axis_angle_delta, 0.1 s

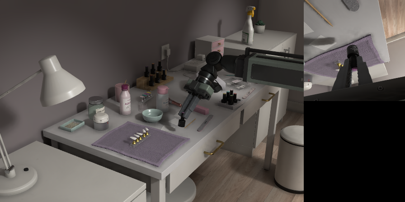R 631 185 86, 17 68 -72, -97 25 1, 14. Camera -47 1411 709, 52 -77 -38, -83 -56 0

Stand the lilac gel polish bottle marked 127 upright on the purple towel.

position: 0.8 5.3 -0.9; rotation: -0.99 0.15 0.00 2.7; gripper: 0.0
